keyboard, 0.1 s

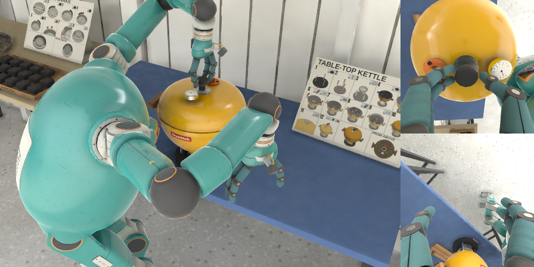R 135 734 817, -1 100 0, -93 -1 -36, 122, tips 0 -70 146, 12 69 146, -12 69 147. L 1 668 1273, -4 100 -2, -57 -4 -82, 45, tips 0 31 146, 12 -31 147, -12 -31 146. Base. Camera 987, 0 57 82, 100 1 0

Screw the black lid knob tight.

R> x1 L> d1 q12
